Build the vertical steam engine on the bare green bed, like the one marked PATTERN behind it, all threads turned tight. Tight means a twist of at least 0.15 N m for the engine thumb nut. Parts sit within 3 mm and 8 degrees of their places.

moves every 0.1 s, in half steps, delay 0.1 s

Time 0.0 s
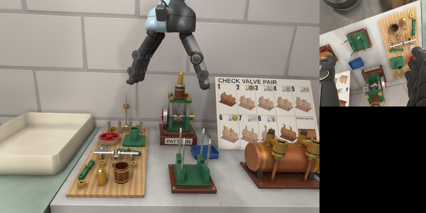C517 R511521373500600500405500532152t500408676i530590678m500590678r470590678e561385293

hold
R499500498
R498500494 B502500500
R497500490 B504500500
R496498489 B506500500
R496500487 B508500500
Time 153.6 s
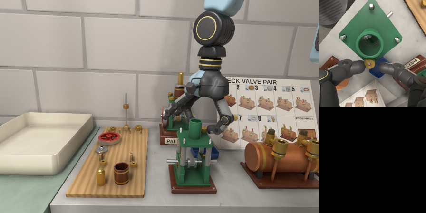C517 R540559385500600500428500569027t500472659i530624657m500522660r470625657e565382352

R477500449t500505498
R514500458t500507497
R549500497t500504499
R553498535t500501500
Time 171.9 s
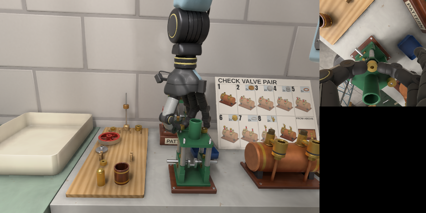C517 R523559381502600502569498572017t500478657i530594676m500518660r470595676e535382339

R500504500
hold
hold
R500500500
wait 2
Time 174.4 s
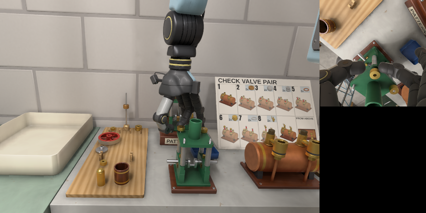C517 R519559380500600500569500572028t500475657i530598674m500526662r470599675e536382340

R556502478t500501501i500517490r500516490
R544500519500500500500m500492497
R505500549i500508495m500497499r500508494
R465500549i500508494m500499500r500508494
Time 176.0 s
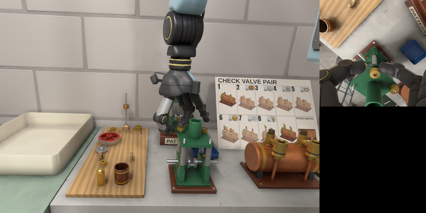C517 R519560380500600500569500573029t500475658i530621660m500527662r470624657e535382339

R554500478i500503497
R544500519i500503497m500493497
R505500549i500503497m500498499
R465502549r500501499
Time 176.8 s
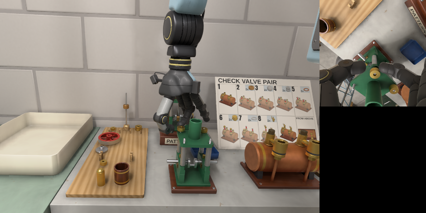C517 R519560380500600500569500573028t500475658i530616665m500527661r470625657e535382339

R554500478i500506495
R544500519i500506495m500492498
R505500549m500497499
R465502549i500505496m500499500
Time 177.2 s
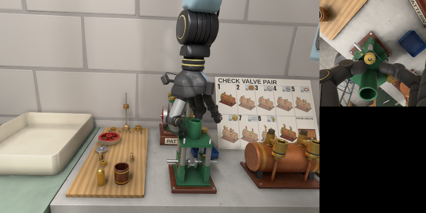C517 R527560380500600499569501573026t500473659i530618663m500522660r470625657e540382342

R446498522i500505496m500501500
R458500486i500505496
R497500453i500504496
R534498449
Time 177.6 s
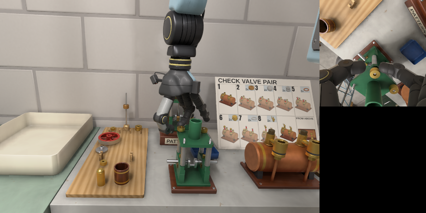C517 R519560380500600500569500572028t500475658i530622659m500527661r470625657e535382339

R554500478i500503497
R544500519i500505496m500492498
R505500549m500497499
R465500549i500502498m500499500e490518509
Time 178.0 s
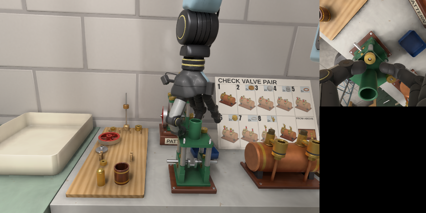C517 R527560380500600499569501573026t500473659i530624657m500522660r470625657e540382342

R447498523
R458502486
R497500451
R534498449
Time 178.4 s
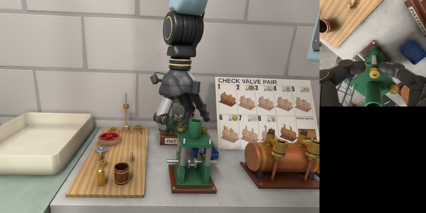C517 R519560380500600500569500573028t500475658i530624657m500527662r470625657e536382340

R554500478
R544500519m500492497
R505500549m500498499
R465500549
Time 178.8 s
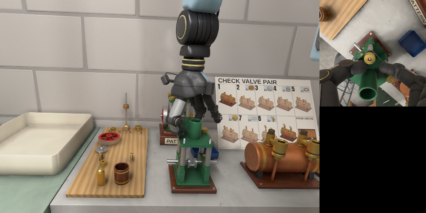C517 R527560380500600499569501573026t500473659i530624657m500522660r470625656e541382342

R446498522
R456500487
R497500453
R536498449
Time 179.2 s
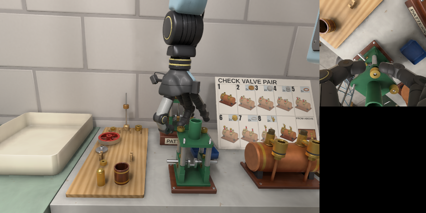C517 R519560380500600500569500573028t500475658i530624657m500526661r470625656e536382340

R556502478
R544502519m500493498
R505500549
R465500549m500499500
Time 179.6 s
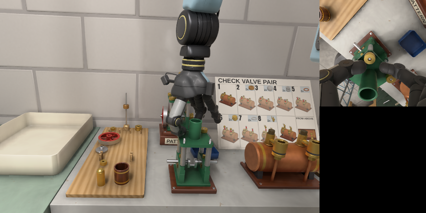C517 R527560380500600499569501573026t500473659i530624657m500522660r470625656e541382342

R444498522
R456500487
R497500453
R534496449
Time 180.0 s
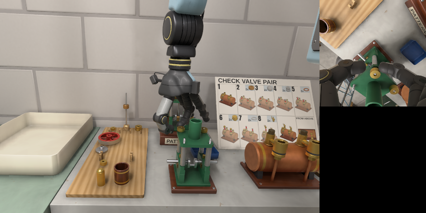C517 R519560380500600500569500573028t500475658i530624657m500526662r470625656e535382340

R534500481
R508500518m500492497
R495500529m500497499
hold
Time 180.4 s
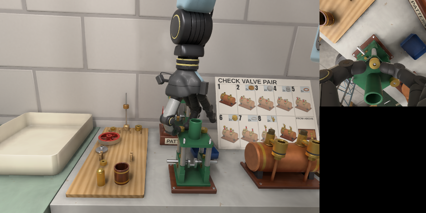C517 R523560380500600500569500572023t500476658i530624657m500522660r470625656e538382341

R503500501
Rm500501500
R504500501
R522500497
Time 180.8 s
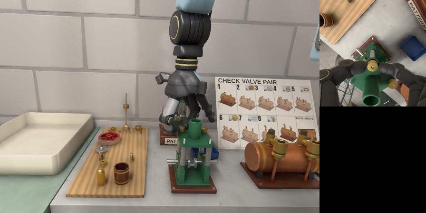C517 R523560380500600500569500572023t500476658i530624657m500522660r470625656e538382341

R537498499
R511498520
R472500536
R448500521
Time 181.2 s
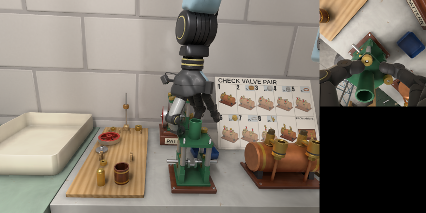C517 R524559382500600500569500573029t500470660i530624657m500523660r470625656e539382342

R456502487t500506497
R495500453t500504498
R536498449t500501500
R555500480m500495498
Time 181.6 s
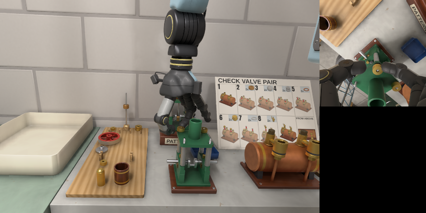C517 R522560377500600500569500573029t500476657i530624657m500528662r470625656e537381340

R544500519m500493497
R503500549m500498499
R465500549
R444498522m500500501
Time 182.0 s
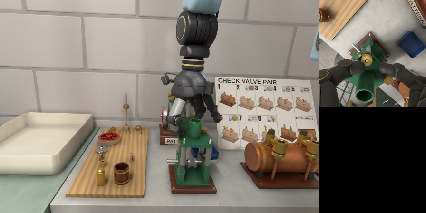C517 R524559382500600500568501573029t500470660i530624657m500522659r470625656e539382342

R456502487t500506498
R497502453
R536498449t500501499
R554500478
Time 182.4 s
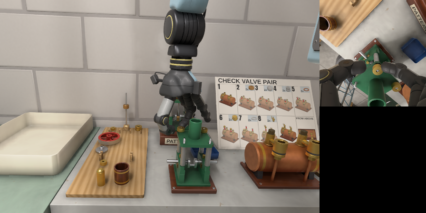C517 R522560377500600500569500573029t500476658i530624657m500528662r470625656e537381340

R544500519m500493497
R505500549m500498499
R465500549
R444498522t500502500
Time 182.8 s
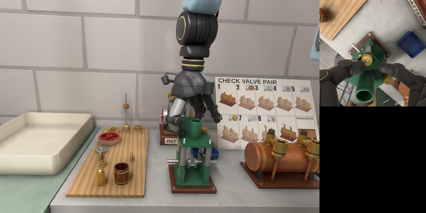C517 R524559382500600500569501573028t500471659i530624657m500522660r470625656e539382342

R456502487
R497502453
R536496449
R554500478
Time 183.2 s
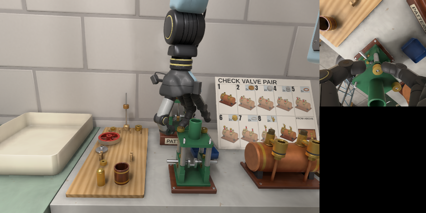C517 R522560377500600500569500572030t500475658i530624657m500528662r470625656e537381339

R544500519m500493497
R505500549m500498499e519512521
R465500549
R446498522
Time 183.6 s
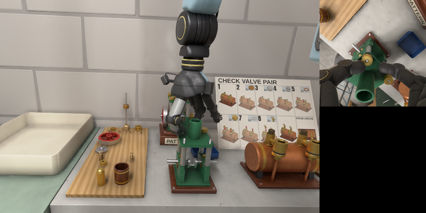C517 R524559382500600500569501573028t500471659i530624657m500522660r470625656e540382342

R456502487
R495502453t500503499
R537498450
R554500478
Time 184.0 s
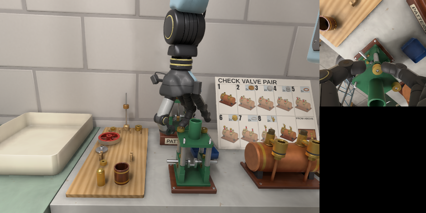C517 R522560377500600500569500573029t500475658i530624657m500528662r470625656e537381340

R542500520t500499500m500493498
R503500549t500499500m500498500
R467500548
R446500522t500503499
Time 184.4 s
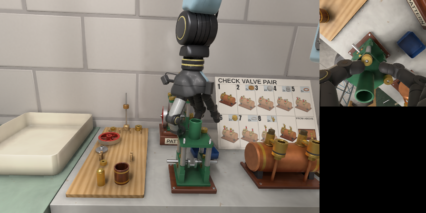C517 R524559382500600500569501573029t500470659i530624657m500522660r470625656e540382342

R455502485t500506499
R495500453
R536496449t500501500
R556500478m500496498
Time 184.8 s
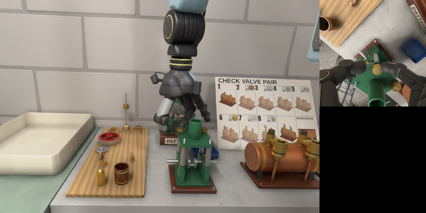C517 R522559377500600500569500573030t500476658i530624657m500528662r470625656e537381340

R544502519m500493497
R505500549m500498499
R467500548
R444498522
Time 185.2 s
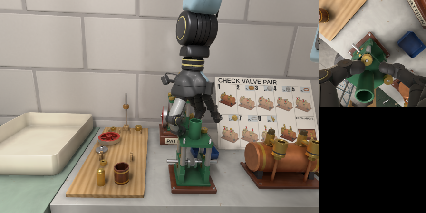C517 R524559382500600499568501573028t500471659i530624657m500522660r470625656e540382342

R455502489t500506498
R495502453t500503499
R532498450
R535500478
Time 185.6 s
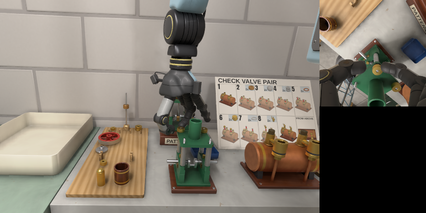C517 R522560377500600500569500573030t500475658i530624657m500529662r470625656e537381340

R510500518500496500500m500493497
R495500529500472500500m500497499
R496502514500444500500m500499500
R503498501500430500500
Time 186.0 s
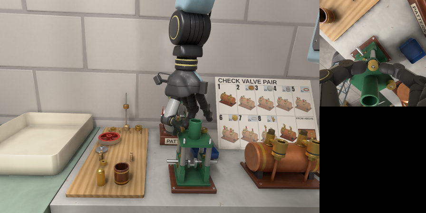C517 R523560380500600500553500585023t500476658i530624657m500522660r470625656e540382342

R504498499500434500500m500501500
R500500500500458500500t500499500
R500500500500484500500
hold
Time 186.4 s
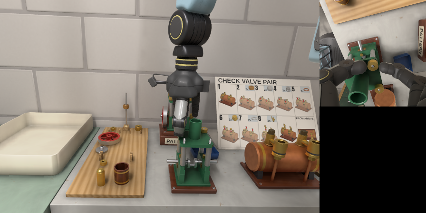C517 R523560380500600500523500597024t500475658i530624657m500523660r470625656e543382344

hold
Rt500502500m500499500
R499500503t500505500m500495500
hold
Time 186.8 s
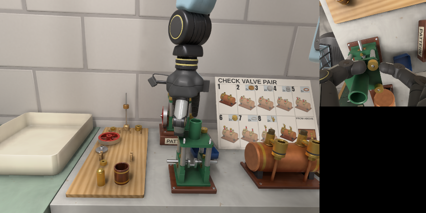C517 R523560380500600500524500597021t500477658i530624657m500521660r470625656e543382344

R500500500500502500500t500504500m500495500
R500500500500516500500t500501499m500496499r500499501
R500500500500532500500t500508495i500495504m500486492r500494505
R500500500500538500500t500514492i500493506m500477486r500493506
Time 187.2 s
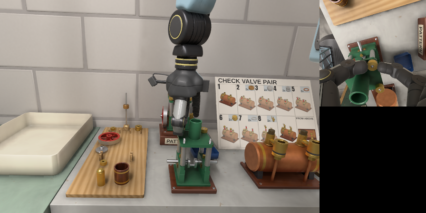C517 R523559380500600500534500594016t500479657i530623658m500518659r470623658e542382343

R502502499500538500500t500515491i500492506m500476484r500492506
R502500499500540500500t500516491i500492506m500475485r500492506
R501500497500540500500i500492506r500492506
R500500500500540500500t500516491i500492505r500492505
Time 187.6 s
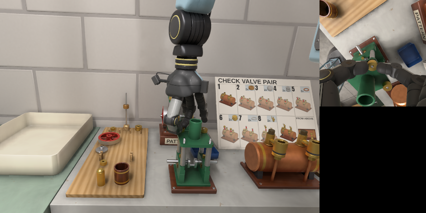C517 R523559380500600500559500580014t500480657i530613666m500517659r470613666e539382342

R500502500500540500500i500492505m500474484r500492505
R500502500500540500500i500492505r500492505
R500502500500540500500i500492505r500492505
R500502500500540500500i500492505r500492504
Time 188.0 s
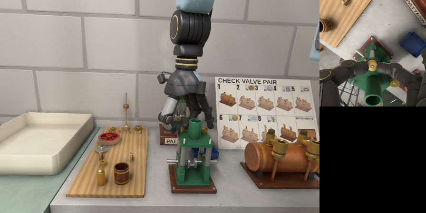C517 R523559380500600500580500560014t500480657i530603672m500517659r470603672e536382340

R500502500500540500500i500494503r500492504
R500502500500540500500
R500502500502538499500
R499502498502530499500i500497501r500498501
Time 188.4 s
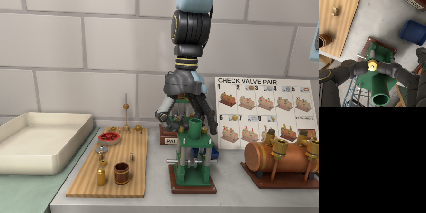C517 R523559380500600500593500536014t500480657i530597675m500517659r470596676e533382338

R500502500500520500500
R500502500500516500500
R500502500500514500500
R500500500500496500500
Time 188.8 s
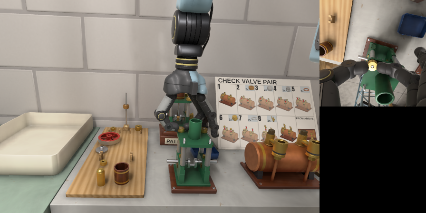C517 R523559380500600500597500524014t500480657i530595676m500517659r470595676e532382338

hold
hold
hold
hold
R500502500500512500500
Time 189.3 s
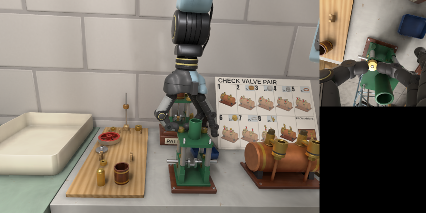C517 R523559380500600500596500528014t500480657i530595676m500517659r470595676e532382338

R500502500500520500500
R500502500500516500500
hold
hold
